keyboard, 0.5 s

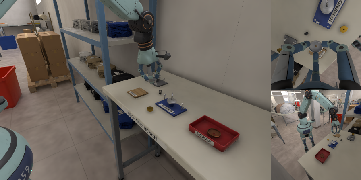R 67 276 654, 19 97 15, -87 23 -43, 36, tips 0 -27 147, 22 13 146, -22 13 147. Base. Camera 390, -1 46 89, 100 3 0

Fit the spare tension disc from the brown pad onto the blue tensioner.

> d73 f12 s65 k5 e9 j9 x15
